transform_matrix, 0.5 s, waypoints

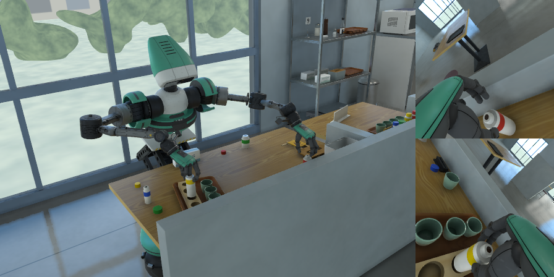R 558 -179 130, 8 3 -100, 86 50 8, 32, tips 16 19 124, 24 66 126, 6 67 125, -10 43 56, -22 42 51. L 686 386 130, 7 2 -100, -98 -20 -8, 52, tips 15 -13 124, 24 -80 125, 6 -81 125, -10 -40 66, -21 -39 60. Base. Camera 1815 -854 913, -78 48 -39, 54 84 -6
right matrix: -0.497 0.864 0.078 0.558 0.868 0.496 0.034 -0.179 -0.009 0.085 -0.996 0.130; gripper: 0.032; thumb: 0.016 0.019 0.124; index: 0.024 0.066 0.126; middle: 0.006 0.067 0.125; ring: -0.010 0.043 0.056; little: -0.022 0.042 0.051
left matrix: 0.201 -0.977 0.074 0.686 -0.980 -0.200 0.017 0.386 -0.002 -0.076 -0.997 0.130; gripper: 0.052; thumb: 0.015 -0.013 0.124; index: 0.024 -0.080 0.125; middle: 0.006 -0.081 0.125; ring: -0.010 -0.040 0.066; little: -0.021 -0.039 0.060
base: 0.000 0.000 0.000

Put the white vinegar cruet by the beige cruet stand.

right matrix: -0.497 0.864 0.078 0.558 0.868 0.496 0.035 -0.179 -0.009 0.085 -0.996 0.130; gripper: 0.018; thumb: 0.017 0.034 0.122; index: 0.023 0.058 0.123; middle: 0.006 0.060 0.122; ring: -0.010 0.043 0.055; little: -0.021 0.042 0.051
left matrix: 0.249 -0.965 0.079 0.690 -0.969 -0.247 0.025 0.400 -0.005 -0.083 -0.997 0.131; ring: -0.010 -0.040 0.067
